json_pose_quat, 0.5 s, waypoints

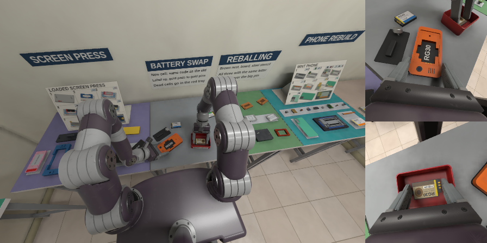R 338 -204 22, -46 12 -88, 25 97 0, 76. L 339 42 22, 35 -68 -64, -89 -45 0, 77. Base. Camera 13 -16 737, 57 -12 -81, -21 -98 0
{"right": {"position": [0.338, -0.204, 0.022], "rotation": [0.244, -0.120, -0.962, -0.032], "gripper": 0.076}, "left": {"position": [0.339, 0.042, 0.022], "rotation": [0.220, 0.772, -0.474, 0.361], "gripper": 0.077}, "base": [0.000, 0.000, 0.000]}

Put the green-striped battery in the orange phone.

{"right": {"position": [0.339, -0.204, 0.042]}, "left": {"position": [0.340, 0.042, 0.021], "rotation": [0.221, 0.772, -0.473, 0.363], "gripper": 0.067}}
